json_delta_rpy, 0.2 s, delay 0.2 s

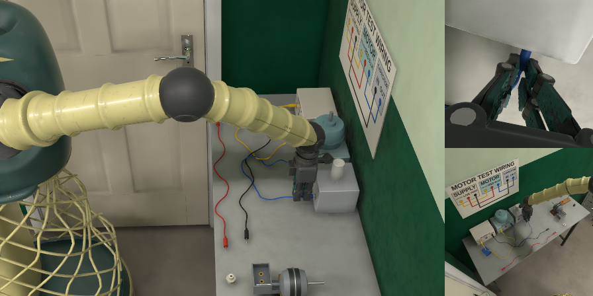R 862 -247 59, 1 0 -100, -10 -99 0, 11. Camera 457 -1335 1323, 11 72 -69, 99 -15 0

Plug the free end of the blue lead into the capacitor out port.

{"arm": {"position": {"x": 4.9, "y": -0.9, "z": 0.1}, "grip": 0.00}}
